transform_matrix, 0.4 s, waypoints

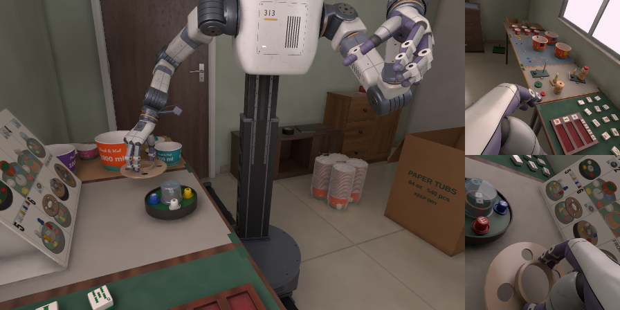R 216 -464 838, 0 0 -100, 86 -50 1, 61, tips 17 12 125, 24 90 128, 6 87 126, -10 41 57, -22 41 52. L 625 17 1184, 11 -73 -67, -98 -19 5, 96, tips 15 12 123, 21 -106 124, 4 -106 125, -13 -107 122, -28 -104 102. Base. Camera 1078 -285 1200, -92 13 -36, 13 99 3
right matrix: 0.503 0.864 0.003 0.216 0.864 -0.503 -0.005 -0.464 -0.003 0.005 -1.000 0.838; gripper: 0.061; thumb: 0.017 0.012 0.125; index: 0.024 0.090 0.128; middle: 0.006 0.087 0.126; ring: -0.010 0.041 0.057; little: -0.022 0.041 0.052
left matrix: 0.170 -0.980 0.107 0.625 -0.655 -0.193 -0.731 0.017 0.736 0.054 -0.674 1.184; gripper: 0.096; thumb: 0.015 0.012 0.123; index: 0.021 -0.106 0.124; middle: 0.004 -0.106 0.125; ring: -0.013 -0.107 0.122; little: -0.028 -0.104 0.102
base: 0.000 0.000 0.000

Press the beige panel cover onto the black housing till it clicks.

right matrix: 0.494 0.870 -0.006 0.284 0.870 -0.494 0.001 -0.419 -0.002 -0.005 -1.000 0.875; gripper: 0.047; thumb: 0.017 0.040 0.120; index: 0.023 0.085 0.129; middle: 0.006 0.063 0.121; ring: -0.010 0.042 0.057; little: -0.021 0.042 0.051
left matrix: 0.171 -0.980 0.107 0.625 -0.655 -0.194 -0.731 0.017 0.737 0.055 -0.674 1.184
